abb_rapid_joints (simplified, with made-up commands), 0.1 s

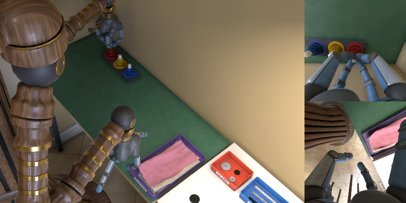R joints -53 -37 27 135 19 -99 91, 299 -213 974, -1 5 -100, 54 -84 -5, 28, tips 0 -24 179, 146 0 157, 0 24 179, -146 0 158. L joints 57 12 -26 83 5 -94 -59, 523 555 874, 0 0 -100, -88 47 0, 11, tips 0 14 179, 16 -1 178, 0 -18 179, -15 0 179. Torso joints 623. Base. Camera 21 -1018 2297, 29 59 -75, 91 -41 3
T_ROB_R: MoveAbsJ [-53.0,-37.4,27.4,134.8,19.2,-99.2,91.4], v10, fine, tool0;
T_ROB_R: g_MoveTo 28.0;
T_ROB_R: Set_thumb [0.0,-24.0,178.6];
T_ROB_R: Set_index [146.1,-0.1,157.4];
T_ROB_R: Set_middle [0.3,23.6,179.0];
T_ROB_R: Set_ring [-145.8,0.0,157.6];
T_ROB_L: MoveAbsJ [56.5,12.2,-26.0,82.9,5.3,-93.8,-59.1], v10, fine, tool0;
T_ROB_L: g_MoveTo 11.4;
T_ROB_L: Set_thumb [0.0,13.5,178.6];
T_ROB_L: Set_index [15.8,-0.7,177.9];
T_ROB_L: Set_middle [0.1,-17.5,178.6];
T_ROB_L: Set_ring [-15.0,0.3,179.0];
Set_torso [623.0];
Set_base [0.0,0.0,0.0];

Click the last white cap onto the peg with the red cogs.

T_ROB_R: Set_thumb [0.0,-24.1,179.0];
T_ROB_R: Set_index [145.8,-0.1,157.6];
T_ROB_R: Set_middle [0.3,23.9,179.2];
T_ROB_R: Set_ring [-145.7,0.0,157.4];
T_ROB_L: MoveAbsJ [56.5,12.2,-26.0,82.4,5.3,-93.3,-59.1], v20, fine, tool0;
T_ROB_L: g_MoveTo 0.0;
T_ROB_L: Set_thumb [0.0,0.4,171.2];
T_ROB_L: Set_index [-2.6,1.2,166.8];
T_ROB_L: Set_middle [-1.0,3.9,165.6];
T_ROB_L: Set_ring [6.2,-2.7,165.9];
